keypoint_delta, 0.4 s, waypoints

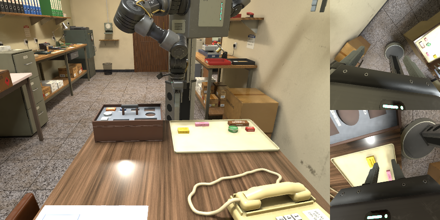R 59 361 988, 0 100 1, -4 -1 100, 36. L 817 -78 1253, 0 100 0, -80 0 -60, 110. Base. Camera 489, 0 37 93, 100 0 0

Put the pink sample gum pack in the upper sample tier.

R634578502499499499498499499 L500500500 B500500500
